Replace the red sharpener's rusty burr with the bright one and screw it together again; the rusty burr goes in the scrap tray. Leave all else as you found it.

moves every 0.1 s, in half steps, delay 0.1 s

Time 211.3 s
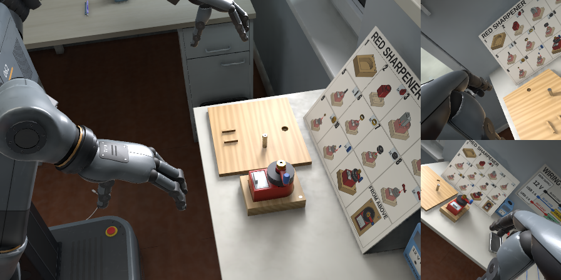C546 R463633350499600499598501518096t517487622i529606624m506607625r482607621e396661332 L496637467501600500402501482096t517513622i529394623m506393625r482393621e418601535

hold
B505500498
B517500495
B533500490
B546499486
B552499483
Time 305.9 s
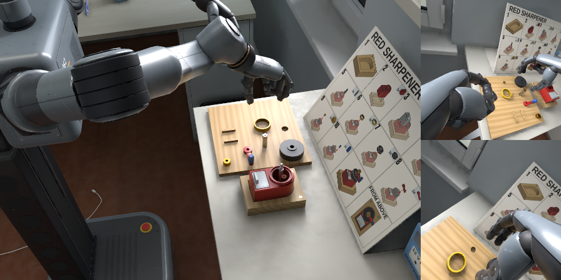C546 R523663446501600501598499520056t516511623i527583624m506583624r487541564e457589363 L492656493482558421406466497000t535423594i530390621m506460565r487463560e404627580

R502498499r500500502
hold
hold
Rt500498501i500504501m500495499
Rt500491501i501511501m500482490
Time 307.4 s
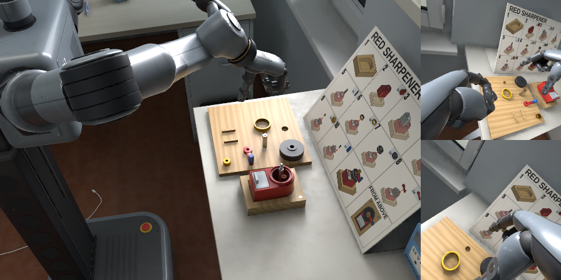C546 R524663442500600501598499519063t517491623i528598625m506544575r487541567e455590359 L492656493482558421406466497000t535423594i530390621m506460565r487463560e404627580

R508506435500502500500i499489493 L502500493499500498500
R509504437i499488487 L511506466496504495500
R510504439i499489486e469508467 L523510434495510491500
R509506437t499501496i499490491 L531514414494512489500e577548478
R509506437500502500500t500506491i499490497 L534516407493512488500e579546471
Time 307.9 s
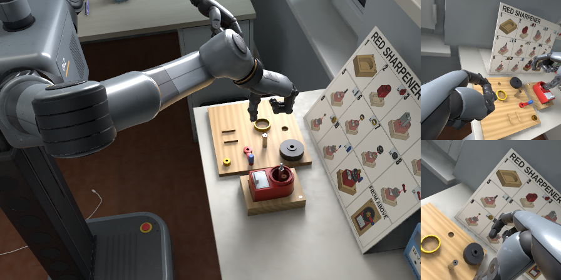C546 R526665425501600501598499518041t517503624i527577610m506544575r487541567e447594349 L496658483480556420405470502000t535423594i530390621m506460565r487463560e415635577

R508506435t500511485i499489500 L534516405491512486500e575544466
R508504435t500510487i499495500 L533514403491512486500
R509504437500502500500t500509492i499495500 L534514405491510486500
R510504439t500510497 L534516405491510486500
R510506439498502501500t500511499 L535518404491510486500
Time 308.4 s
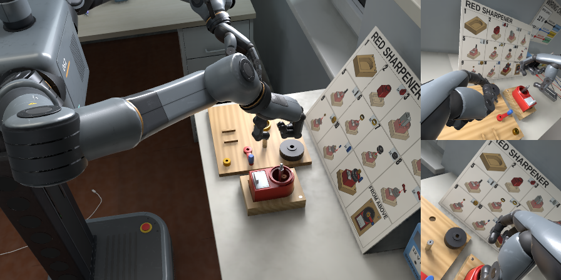C546 R528666407501600501599499517021t517518608i526566609m506544575r487541567e438598341 L505662457477552418403482516000t535423594i530390620m506460565r487463560e435647565

R509510442t500500499i500498499 L535518404491510486500
R505520456t501500499i500496498m500500498r500500498 L535516404492510484500
R503528473t500501500i500500499m500499500r500499500 L535516404490510484500
R502532487i500501501m500500501r500500501 L529516409491508488500
R501530496t500504500i500502501m500500501r500500501 L521516416494506489500
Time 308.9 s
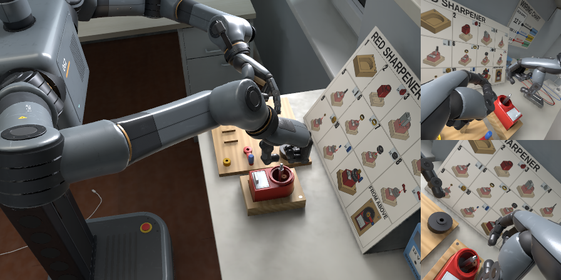C546 R529671395500600500599500516012t517524607i525563608m506543574r487540566e435601338 L514666431474548416404496528000t535423594i530390621m506460565r487463560e449658545

R498530501t500501500i500499500 L508514427495504493500
R498526501t500503499i500497498m500500498r500500499 L496514437497500497500
R498516501t500501500i500499500m500501500r500499500 L489510447
Rt500502501i500502501m500500501r500500501 L487508452499500498500
Rt500501501m500500501r500500501 L487512458
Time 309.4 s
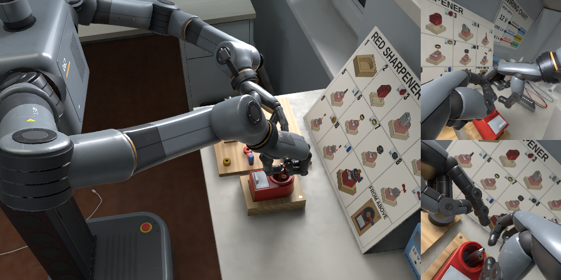C546 R529678395500600500599500516009t517528607i525562608m506544574r487540566e437602338 L514670412473547416405500530000t535423594i530390621m506460565r487463560e455660533

L489516464
L493520479
L498520494
hold
L501504502
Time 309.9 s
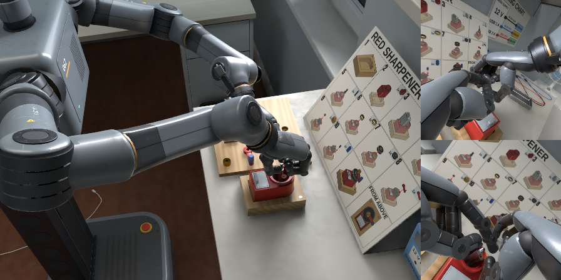C546 R529678395500600500599500516009t517529608i526564609m506544575r487540567e437602338 L512674406473547416405501531000t535423594i530390621m506460565r487463560e455661529

L500500500
hold
R500502500500502500500
R500514500500510500500 L500502500
R499526498500516500500 L500504500
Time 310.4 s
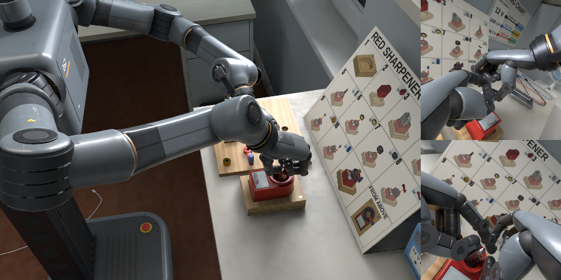C546 R529679395500600500599500513009t517529608i526564609m506544575r487540567e437602339 L512674406473547416405501531000t535423594i530390621m506460565r487463560e455661529

R499528498500512500500 L500506500
R500524500502506499500 L500506500
R498520501 L500508500
R498516501 L500506500
hold
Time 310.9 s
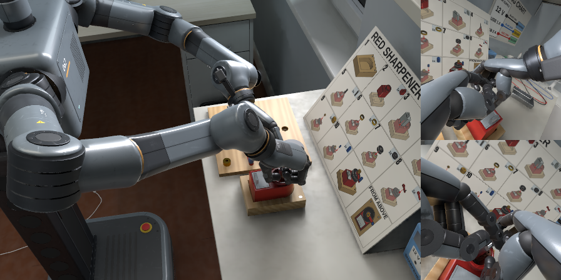C546 R529685394501600501600499507009t517529608i526564609m506544575r487540567e439604339 L512676406473547416405501531000t535423594i530390621m506460565r487463560e455663529

R500504500 L500502500
hold
hold
Rt500503500i500498501 L500500500
Rt500505500i500496501
Ri500496501
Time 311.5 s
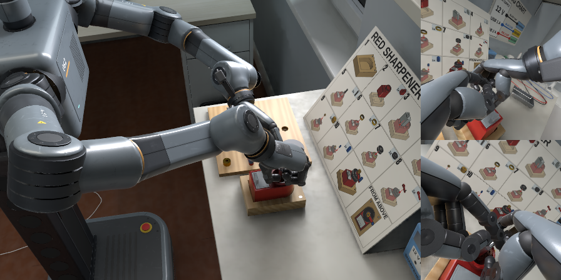C546 R529685394501600501600499507007t518530608i525562609m506544575r487540567e439604339 L512676406473547416405501531000t535423594i530390621m506460565r487463560e455663529

Ri500495500
Rt500502500i500495500
Rt500497500i500495500
Rt500502498i500497498r500500499
Rt500503498m500500498r500500498
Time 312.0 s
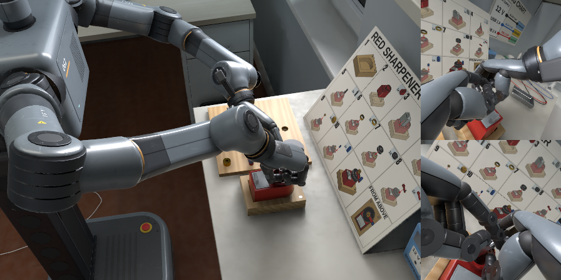C546 R529685395501600501600499507002t517532608i525556609m506544575r487540567e439604339 L512676406473547416405501531000t535423594i530390621m506460565r487463560e455663529

Rt501507498i500497498m500500497r500500497
R500496500i500496499m500500497
R500492500m500500498r500501498
R500490500i500494497m500500498
R500488500t501506497i500493496r500500499
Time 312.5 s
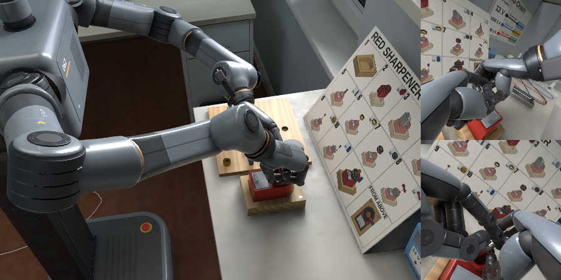C546 R529684394500600501600500507000t517534608i525557609m506544571r487541563e439604339 L512677406473547416405501531000t535423594i530390620m506460565r487463560e455663529

R500486500
R500488500t501508497i499492496m500500499r500500499
L500502500503498501500
R501496497t501510496i499491495 L500502500i500501501
R501496497t501511495i499490494m500500499r500500499 L500502500500500500500i500502501
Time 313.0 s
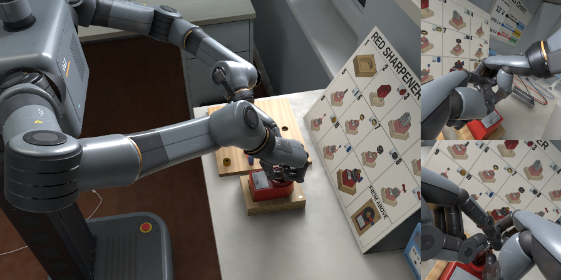C546 R529683395501600501600499507000t517534608i525556610m506544570r487541562e438604339 L512676406474547416405501530000t535423594i530388620m506460565r487463560e455662529

hold
Rt502512494i499488493 Li500502500
Li500502500
Rt502514493i499488492m500500499r500501499 L504492518
Ri499487491m500500498r500501498 L513476546i500502501
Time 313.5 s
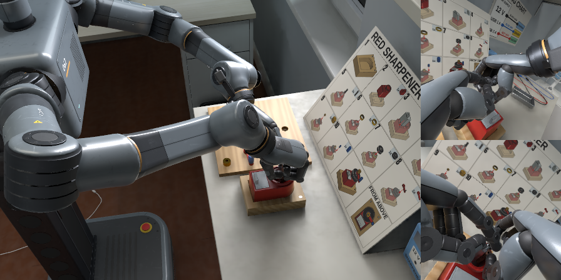C546 R529682395501600501600499507000t517534609i525556610m506544569r487541561e438604339 L512676407474547416405501530000t535423594i530389620m506460565r487463560e454662530

R500492500t503515492 L511468572501498504500i500503501
R499482503i499486490m500500498r500500498 L504464588504496505500i500500501
R498474501t504516492 L489466598505494509500i500499500
R498474501t504517491i499485489m500500498 L472472606507490512500
R500464500r500501499 L463476609509488514500
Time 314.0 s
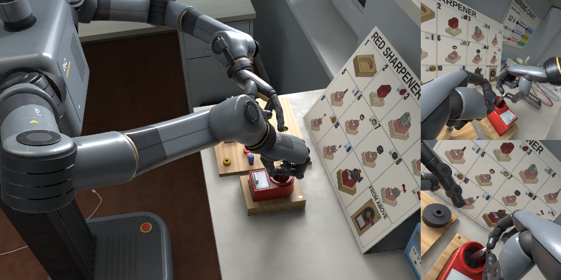C546 R529678394501600501600499507000t517534609i525556610m506544566r487542559e437603338 L511668431476549416403494524000t535423594i529391621m506460565r487463560e448655549

R501448497t504518490i499484488m500501498r500501498 L461476610509488514500e442448587
R502438487498502501500 L461476610510488516500
R500436470498504501500t504517490i499484489 L461476610510488516500
R502452440500510500500 L461476610509488514500
R502480406500518500500 L462478607507488514500
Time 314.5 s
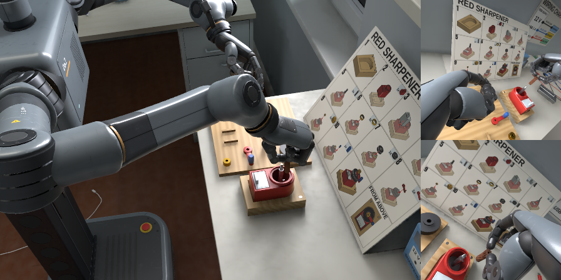C546 R529663388500600501600499503000t517534609i525556610m506545564r486543557e430602336 L501662462480554418403480511000t535423594i529390621m506460565r487463560e429642570

R501500385500522500500 L462478607508488516500
R501506379500522500500 L465478608510488516500
R501506379500522500500 L468480601509490514500
R501506379500522500500 L471482589507490512500
R501506380500522500500 L479486561503494509500
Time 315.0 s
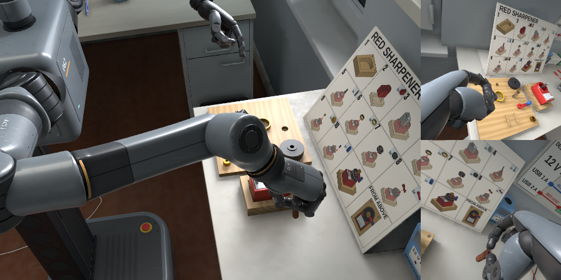C546 R528664355500600501598500483000t517534609i525556610m506545564r486543557e418606331 L492657489483558420406467497000t535423594i529390621m506460565r487463560e406628580

R501506380498524501500 L492494526501498504500
R502512382498522501500
R502520389500520500500
R499534415500516500500
R498552454497510499500
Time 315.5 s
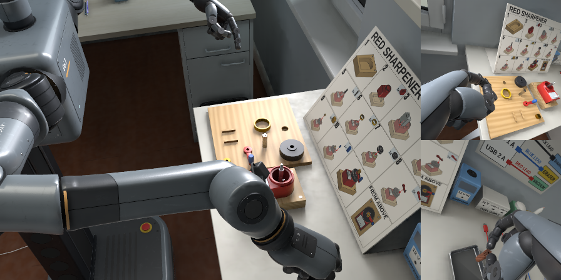C546 R528669325500600502593501464000t517534609i525556610m506545564r486543557e415608330 L492656492482558420406466496000t535423594i529390621m506460565r487463560e403626580

R500564483
R501564497500502500500
R501548502
R500522500
L498498501
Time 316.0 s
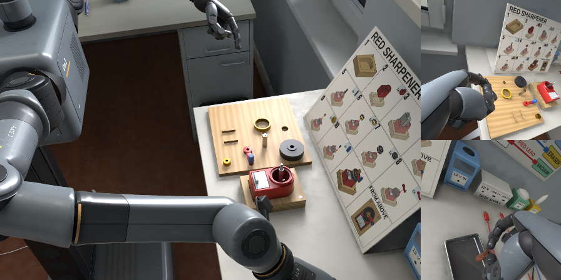C546 R528682323500600501593500462000t517534609i525556610m506545564r486543557e419608331 L492656492482558420406466496000t535423594i529390621m506460565r487463560e403626580

hold
hold
hold
hold
hold
hold
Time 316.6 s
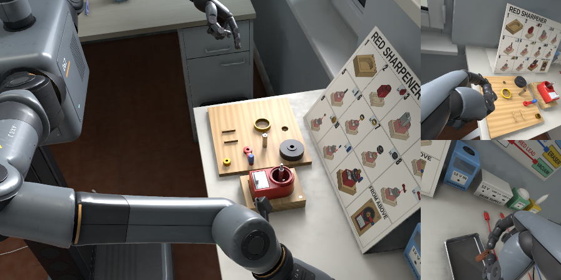C546 R528682323500600501593500462000t517534609i525556610m506545564r486543557e419608331 L492656492482558420406466496000t535423594i529390621m506460565r487463560e403626580

R504518505
R509536507500502500500
R506542504500504500500
R503536501
R500524500
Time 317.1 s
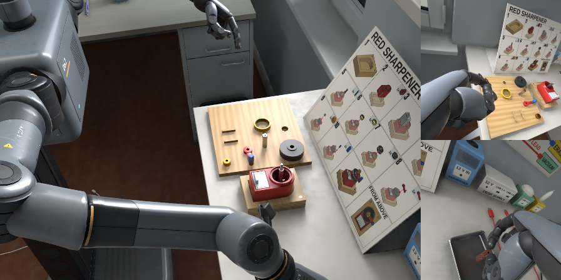C546 R530690324500600500592500460000t517534609i525556610m506545564r486543557e423609331 L492656492482558420406466496000t535423594i529390621m506460565r487463560e403626580

R498514501
R498506501
hold
hold
Rt502509496i499491495
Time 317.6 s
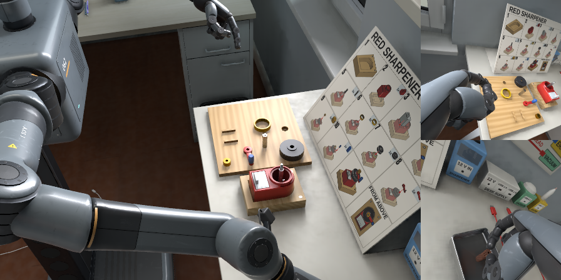C546 R529692324501600500592500460000t517534609i525556610m506545564r486543557e423609331 L491656492482558420406466496000t535423594i529390621m506460565r487463560e403626580

R500502500500498500500t500500501i500499500
Rt500499500i500501500
Rt500498500i500502500
Rt500497500i500503500
R502498499500498500500t500496500i500504500
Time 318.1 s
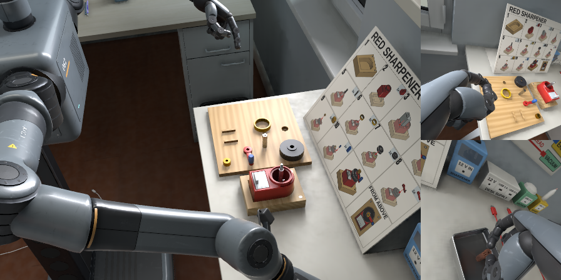C546 R529692324500600500592500461003t516532609i525557610m506545564r486543557e423609331 L491656492482558420406466496000t535423594i529390621m506460565r487463560e403626580

R500478500500500500500t501493499i501509499m500499504r500499504 L500500500
R500454500t501496499i501507499m500500506r500498506
R500424500500502500500m500500506r500498507
R498404507m500500506r500499505
R497408539500496500500m500499505r500500504
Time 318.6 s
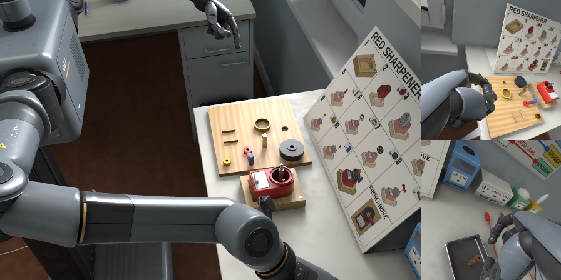C546 R529677324501600501592500461012t517527608i526566609m506544571r487540564e418608331 L492656492482558420406466496000t535423594i529390621m506460565r487463560e403626580

R495426574500490500500
R491456603500486500500i500499500
R491486622501484502500m500500501
R491500627501484502500t500501500
R489502629500484500500
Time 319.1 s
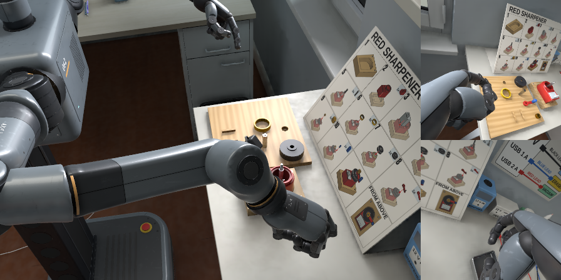C546 R528667352501600501596500472011t517527608i526565609m506544575r487541566e418607331 L491656492482558420406466496000t535423594i529390621m506460565r487463560e403626580

R489502627500484500500
R489500629501484502500
R489500627501484502500e549484518
R489500627500484500500e554480525
R491498627502484499500e560482529
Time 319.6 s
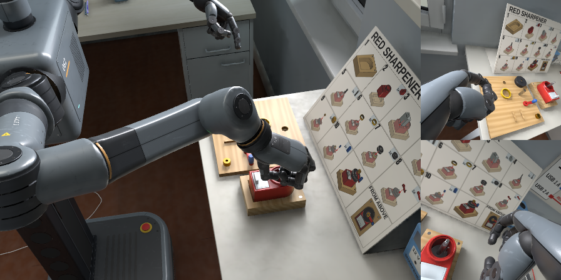C546 R526667387501600500599500487010t517528608i526565609m506544575r487541566e430604335 L492656492482558420406466496000t535423594i529390621m506460565r487463560e403626580

R489502627503484501500e564484534
R489500627500482500500
R489500627500482500500
R489506623502484499500
R491516612502486499500e565492557
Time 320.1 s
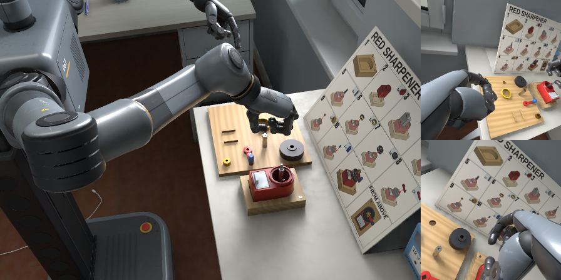C546 R524668422500600501600500502010t517528608i526565609m506544575r487541566e449600347 L492656492482558420406466496000t535423594i529390621m506460565r487463560e403626580

R493538575500490500500e551502546
R495560540e537520527
R498572513e526528512
R500564500e517526507
R499538498e509518501
